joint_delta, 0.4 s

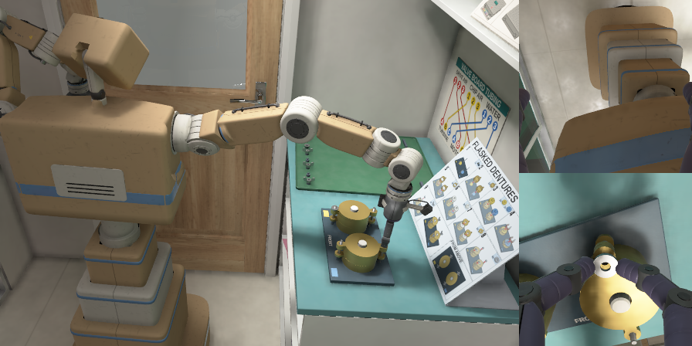R joints 32 123 -119 46 -15 71 -101, -131 -792 101, 0 0 -100, -95 31 0, 16, tips 0 -17 146, 0 16 146. L joints 139 19 -80 140 -65 46 -45, 185 129 172, 0 0 -100, 0 -100 0, 126, tips 0 75 146, 0 -74 147. Torso joints 432. Base. Camera -1009 -487 895, 82 4 -57, 7 -100 4

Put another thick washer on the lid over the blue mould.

R514493493516499472501485t500506498i500491497 B500500500
